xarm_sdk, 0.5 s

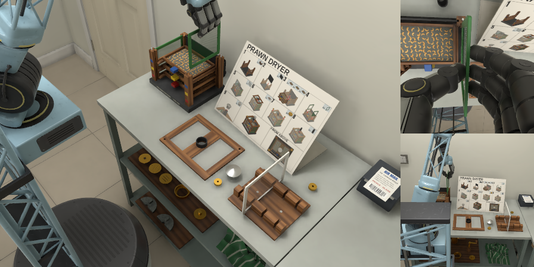R 694 -106 341, 16 -12 -98, -7 -99 11, 0, tips 0 -12 175, 30 9 177, 0 9 178, -30 9 178. Camera -138 -921 1066, 47 48 -74, 71 -71 0
arm.set_servo_cartesian([693.5, -106.2, 341.2, 173.7, -9.9, -3.0])
arm.set_gripper_position(0)
arm.move_thumb(0.0, -12.3, 175.3)
arm.move_index(30.3, 9.5, 177.2)
arm.move_middle(0.0, 9.3, 177.7)
arm.move_ring(-30.3, 9.1, 178.0)

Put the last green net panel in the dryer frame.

arm.set_servo_cartesian([694.0, -106.0, 327.5, 174.1, -10.2, -2.5])
arm.set_gripper_position(3)
arm.move_thumb(0.0, 13.5, 161.4)
arm.move_index(30.3, -2.8, 171.7)
arm.move_middle(0.0, -4.7, 170.7)
arm.move_ring(-30.3, -5.2, 171.6)
